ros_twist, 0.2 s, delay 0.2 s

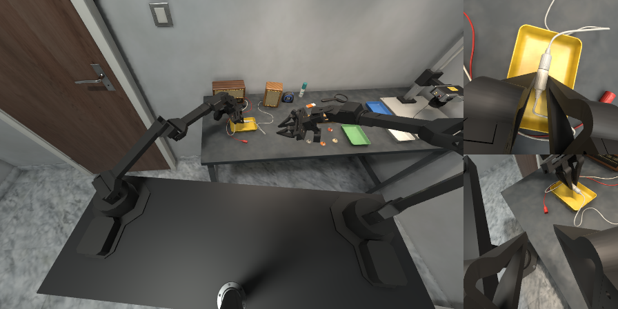R 383 -164 172, 20 70 -68, 97 -24 3, 37. L 561 3 43, 15 -46 -88, -98 -20 -6, 14. Camera -135 6 696, 58 5 -82, 8 -100 0

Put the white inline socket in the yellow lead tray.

right_twist: {linear: {x: -0.002, y: 0.000, z: 0.000}, angular: {x: 0.00, y: 0.00, z: 0.00}}
right_gripper: {position: 0.037}
left_twist: {linear: {x: -0.006, y: 0.000, z: -0.062}, angular: {x: -0.02, y: 0.00, z: -0.03}}
left_gripper: {position: 0.004}
